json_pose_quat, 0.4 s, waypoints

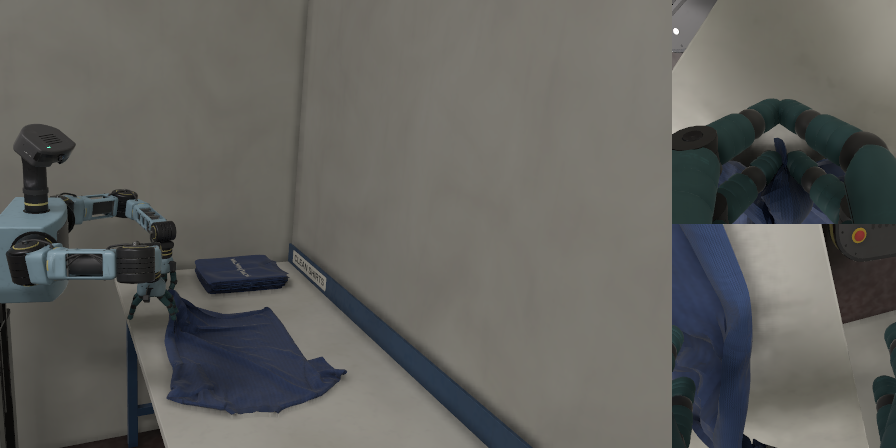R 370 8 919, 5 22 -97, -99 17 -1, 112, tips 18 -66 131, 19 66 131, -19 66 131, -19 -67 131. L 401 159 920, -1 0 -100, 64 77 0, 0, tips 19 2 131, 19 -7 132, -19 -8 133, -19 8 133. Base. Camera 368 -1792 1750, 30 92 -27, 96 -28 9
{"right": {"position": [0.370, 0.008, 0.919], "rotation": [0.091, -0.641, 0.759, 0.069], "gripper": 0.112, "thumb": [0.018, -0.066, 0.131], "index": [0.019, 0.066, 0.131], "middle": [-0.019, 0.066, 0.131], "ring": [-0.019, -0.067, 0.131]}, "left": {"position": [0.401, 0.159, 0.920], "rotation": [0.003, -0.342, -0.940, 0.000], "gripper": 0.000, "thumb": [0.019, 0.002, 0.131], "index": [0.019, -0.007, 0.132], "middle": [-0.019, -0.008, 0.133], "ring": [-0.019, 0.008, 0.133]}, "base": [0.000, 0.000, 0.000]}

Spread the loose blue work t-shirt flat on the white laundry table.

{"right": {"position": [0.377, 0.006, 0.911], "rotation": [0.185, -0.607, 0.759, 0.143], "middle": [-0.019, 0.065, 0.131]}, "left": {"thumb": [0.019, -0.025, 0.113], "index": [0.019, 0.033, 0.102], "middle": [-0.019, 0.033, 0.102], "ring": [-0.019, -0.033, 0.102]}, "base": [0.000, 0.000, 0.001]}
